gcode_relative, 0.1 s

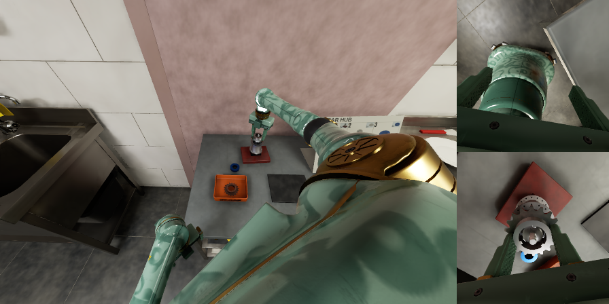R 430 -591 165, -1 1 -100, -98 -20 1, 49. L 284 -28 44, 0 0 -100, 0 -100 0, 110. Base. Camera 94 -55 695, 50 -47 -73, -69 -73 0

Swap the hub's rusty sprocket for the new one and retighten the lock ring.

T1 G91 G1 X-0.2 Y0.2 Z-2.2 A0.0 B0.0 C0.0 S38.7
